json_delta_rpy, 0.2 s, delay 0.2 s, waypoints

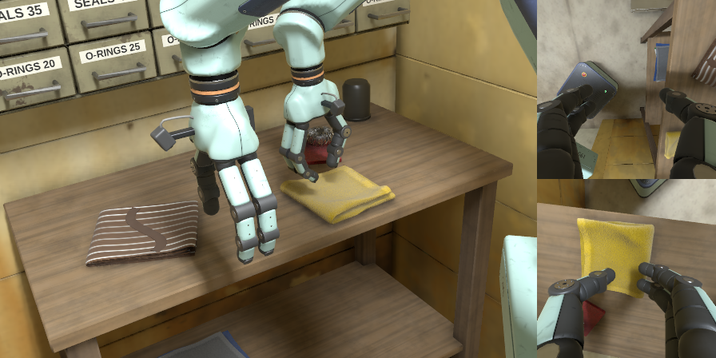R 509 -502 87, -7 -7 -100, 66 75 -10, 36, tips 0 -30 176, 15 29 178, -15 29 178. L 543 -102 194, 0 0 -100, 72 -70 0, 109, tips 0 67 177, 15 -65 179, -15 -65 178. Camera 274 543 610, 28 -85 -46, -96 -27 -7

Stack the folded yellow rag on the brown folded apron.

{"right": {"position": {"x": 21.9, "y": 23.7, "z": -16.6}, "rotation": {"roll": -0.2, "pitch": -0.1, "yaw": 0.0}, "grip": 0.23, "thumb": {"thumb_x": 0.0, "thumb_y": 0.0, "thumb_z": 1.0}, "index": {"index_x": 0.0, "index_y": -1.6, "index_z": 0.0}, "middle": {"middle_x": 0.0, "middle_y": -0.7, "middle_z": -0.8}}, "left": {"position": {"x": -0.1, "y": 0.1, "z": 0.1}, "rotation": {"roll": -0.7, "pitch": -0.6, "yaw": 0.0}, "thumb": {"thumb_x": 0.0, "thumb_y": 0.2, "thumb_z": 0.0}, "index": {"index_x": 0.0, "index_y": -0.3, "index_z": 0.0}, "middle": {"middle_x": 0.0, "middle_y": -0.3, "middle_z": 0.0}}}
